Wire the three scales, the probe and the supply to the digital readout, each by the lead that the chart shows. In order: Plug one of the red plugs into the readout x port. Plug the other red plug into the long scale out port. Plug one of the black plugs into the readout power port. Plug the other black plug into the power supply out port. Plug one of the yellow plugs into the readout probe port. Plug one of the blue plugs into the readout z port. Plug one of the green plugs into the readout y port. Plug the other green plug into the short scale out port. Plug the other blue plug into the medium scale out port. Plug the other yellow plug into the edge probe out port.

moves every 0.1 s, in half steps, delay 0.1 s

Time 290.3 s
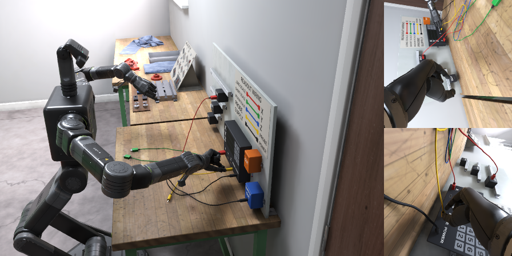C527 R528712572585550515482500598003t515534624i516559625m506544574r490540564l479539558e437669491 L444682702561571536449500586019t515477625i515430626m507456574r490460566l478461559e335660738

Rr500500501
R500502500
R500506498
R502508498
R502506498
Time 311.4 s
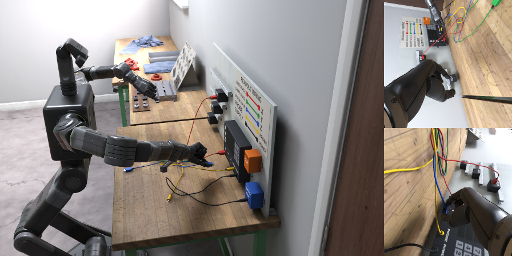C527 R514712582578562508490500599006t517533624i522564626m506545563r490543556l478541551e441645496 L444682701561571536449500586019t515477625i515430626m507456574r490460566l478461559e335660738

R562502507500488500500t504509497i495488495
R546506506t505510497
R532506504i500490497
R518502503t500512497
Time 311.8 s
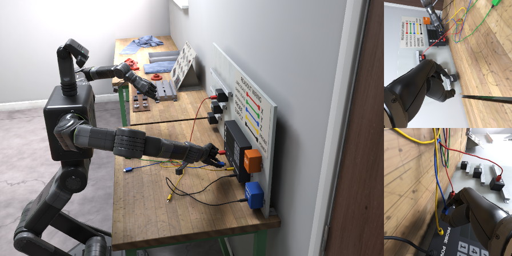C527 R525713583577562514482500598008t520532624i515563625m506545562r490543556l478541551e447643504 L444682702561571536449500586019t515477625i515430626m507456574r490460566l478461559e335660738

R508500501
Rt498511497
hold
hold
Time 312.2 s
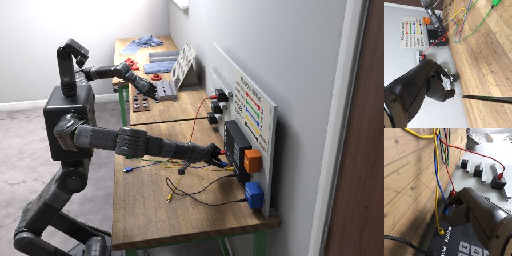C527 R527714583577562514482500598007t519532624i515564625m506545562r490543556l478541551e449643505 L444682702561571536449500586019t515477625i515430626m507456574r490460566l478461559e335660738

hold
Rt499510497i502488497
R498498500
hold
